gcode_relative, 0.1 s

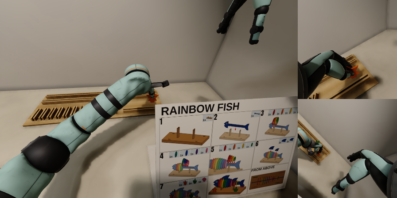R 524 -259 1152, 0 0 -100, 100 0 0, 81, tips 13 -11 103, 18 88 105, 3 89 106. L 672 -122 864, 6 -38 -92, -100 0 -7, 1, tips 13 -31 104, 18 -44 105, 3 -46 105. Base. Head -10 21. Camera 268 -18 1197, 74 -16 -65, -16 -99 6

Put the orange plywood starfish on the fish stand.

T2 G91 G1 X-0.3 Y-0.2 Z23.6 A-0.4 B-1.0 C-2.1 S0.0
